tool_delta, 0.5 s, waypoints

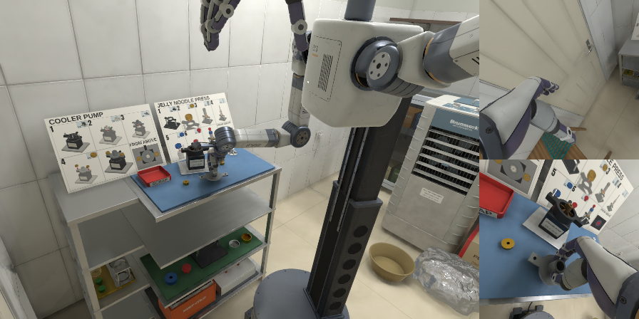R -74 608 1036, 0 100 1, -31 -1 95, 22, tips 15 28 124, 24 65 125, 6 66 125, -10 42 56, -22 42 51. L 25 30 377, 0 100 0, 98 0 22, 96, tips 15 12 123, 21 -106 124, 4 -106 125, -13 -107 122, -28 -104 102. Camera 676, 3 47 88, 100 -6 0

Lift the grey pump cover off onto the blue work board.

R499500527500500500485t501506499i500497499m500497499r500501500l500500500 L500500500
